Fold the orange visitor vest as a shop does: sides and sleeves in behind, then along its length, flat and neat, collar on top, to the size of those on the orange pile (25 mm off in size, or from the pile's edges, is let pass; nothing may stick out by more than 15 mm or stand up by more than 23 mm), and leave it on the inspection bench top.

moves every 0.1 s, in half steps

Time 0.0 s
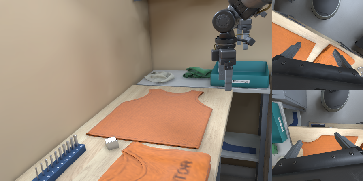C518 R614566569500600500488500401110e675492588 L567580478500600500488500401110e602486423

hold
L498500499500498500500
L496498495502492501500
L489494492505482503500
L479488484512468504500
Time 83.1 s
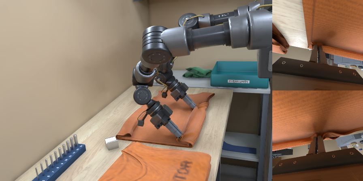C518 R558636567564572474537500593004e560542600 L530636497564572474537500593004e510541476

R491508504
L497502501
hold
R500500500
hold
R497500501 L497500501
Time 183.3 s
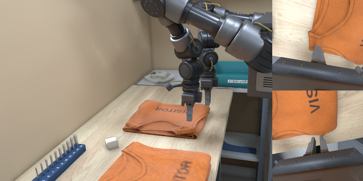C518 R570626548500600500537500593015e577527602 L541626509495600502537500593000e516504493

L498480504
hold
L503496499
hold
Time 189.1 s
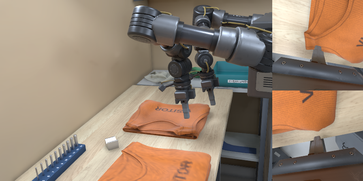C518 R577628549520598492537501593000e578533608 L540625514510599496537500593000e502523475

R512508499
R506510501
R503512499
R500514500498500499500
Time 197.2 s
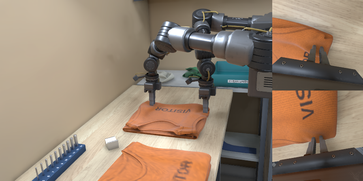C518 R569638554500600500537500593013e576537605 L507636586495600502538500593013e526543529

L492506502
L490504501e497512501
L490504501e502516501
L490504501
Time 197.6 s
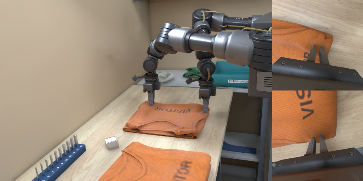C518 R569638554499600501537500593013e576537605 L506636586496600502538500593013e527544529

L490506501
L493508501
L496514500
L497518501
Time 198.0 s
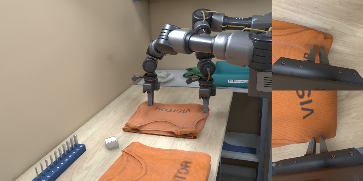C518 R569638554499600501537500593013e576537605 L505637586496600502538500593013e527545530

L496518500
L496516500
hold
hold
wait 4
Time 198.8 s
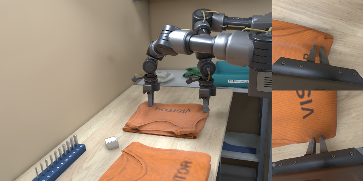C518 R569638554499600501537500593013e576537605 L505638586496600502538500593013e527546530

R499504502 L496506500
R500496500 L496498500
R500490500 L496490500
R499484502 L496486500
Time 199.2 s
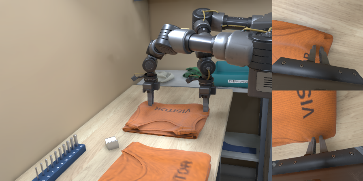C518 R569636554500600500537500593013e576536605 L505636586496600502538500593013e527545530

R499478502 L497480501
R500474500 L498476499
R500474500 L500472500
R500474500 L500472500
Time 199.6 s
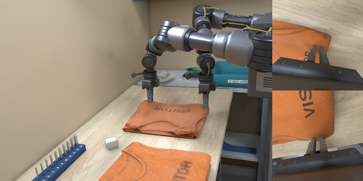C518 R569631554500600500537500593013e577533606 L505631586496600502538500593013e526542529

R500474500 L500474500
R501476498 L500474500
R500478500 L500478500
R500480500 L501480498
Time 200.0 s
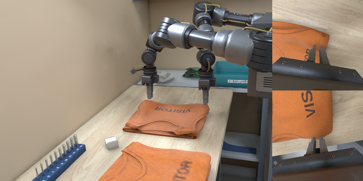C518 R569626554500600500537500593013e578529607 L505627586496600502538500593013e527538529

L501488498
L500494500
hold
R500500500
hold
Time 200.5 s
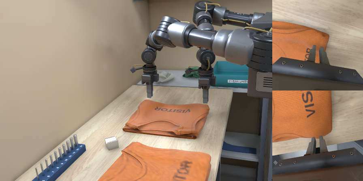C518 R569626554500600500537500593013e579528607 L505625586496600502538500593013e527537528

R502498505500500500506 L499498493500500500506
R503494515 L496494482
R504492527500500500514 L494490474500500500514
R503490531 L492490468
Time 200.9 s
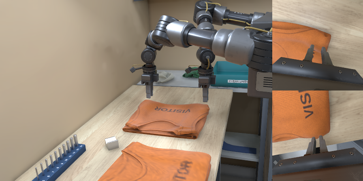C518 R569624556500600500537500593013e580527609 L504624584496600502538500593027e524536526

R503490531500500500520 L493490467500500500506
R504490530 L492490468
R504492522 L495490475
hold
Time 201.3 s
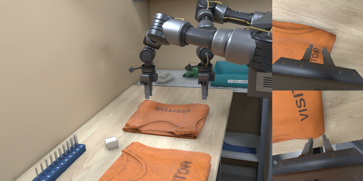C518 R570623562500600500537500593033e583525615 L503623578495600502538500593033e519533519

hold
R500500500 L500502500
hold
hold
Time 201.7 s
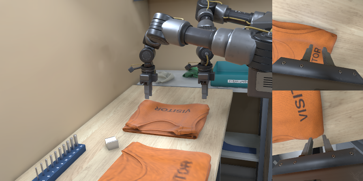C518 R570622563500600500537500593033e583525615 L502622577496600502538500593033e519533519

hold
R495506497500500500493 L498506512500500500493
R489514494500500500485 L496514528500500500485
R486522492e489512487 L494522540
